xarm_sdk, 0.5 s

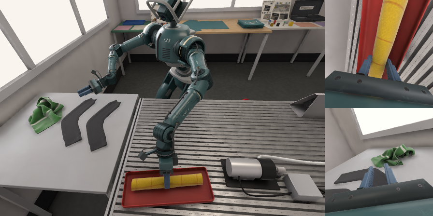R 699 -56 107, 99 -1 -15, -1 -100 -1, 30. L 553 656 33, 21 36 -91, -47 -78 -42, 39. Base. Camera 695 873 646, -40 -63 -66, -83 56 -4
right.set_servo_cartesian([699.4, -55.5, 106.7, -177.0, -81.5, -3.5])
right.set_gripper_position(233)
left.set_servo_cartesian([553.1, 655.8, 33.5, -155.4, 0.2, -31.3])
left.set_gripper_position(303)
base.move(0.0, 0.0, 0.0)

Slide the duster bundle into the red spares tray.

right.set_servo_cartesian([699.3, -55.7, 106.7, -176.9, -81.6, -3.5])
left.set_servo_cartesian([552.2, 653.8, 43.6, -155.4, 0.2, -31.4])
left.set_gripper_position(419)
base.move(0.0, -0.1, 0.0)
